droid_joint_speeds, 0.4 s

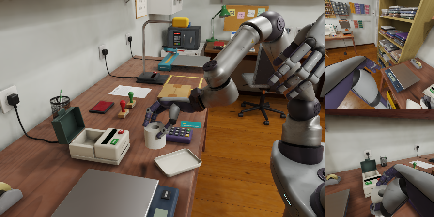R joints -38 38 96 85 -48 -25, 585 32 133, 56 39 -73, 70 -69 16, 54, tips 17 14 137, 25 79 137, 6 91 138, -15 88 134. L joints -73 -14 117 -50 105 154, 291 194 381, 54 -25 -80, -27 -95 11, 106, tips 17 12 136, 28 -115 137, 5 -116 138, -18 -116 134. Camera 494 750 543, 7 -90 -43, -100 -9 1

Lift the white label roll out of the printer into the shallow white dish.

[-0.27, -0.01, 0.56, -0.22, -0.24, 0.68, 0.63, 0.000, 0.000, 0.000, 0.000, 0.000, 0.000, 0.000, 0.000, 0.000, 0.000, 0.000, 0.000, 0.00, 0.00, 0.00, 0.00, 0.00, 0.00, 0.00, 0.000, 0.000, 0.000, 0.000, 0.000, 0.000, 0.000, 0.000, 0.000, 0.000, 0.000, 0.000]
